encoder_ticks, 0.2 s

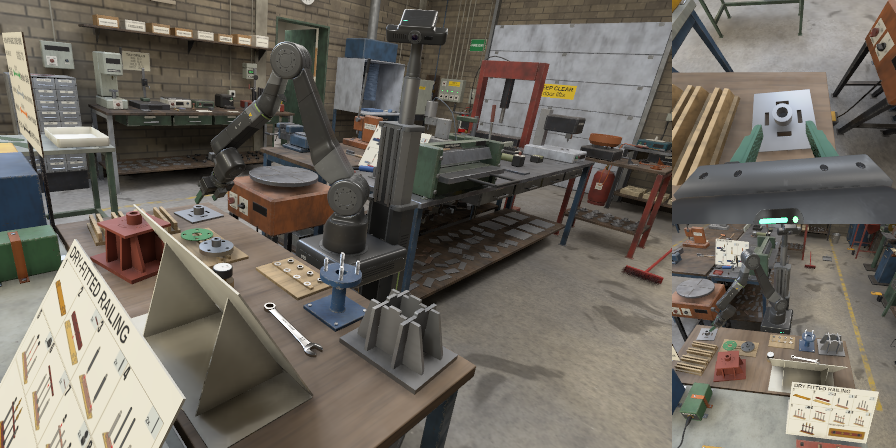R joints 54 36 97 109 -20 91, 332 -465 81, 10 -68 -73, -99 -15 0, 61. Torso joints 465. Base. Camera 911 882 548, -63 -69 -35, -76 65 9
2666,2460,3153,3285,1825,3080,61,465,0,0,2048

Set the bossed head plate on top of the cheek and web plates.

2665,2466,3150,3279,1825,3087,61,465,0,0,2048
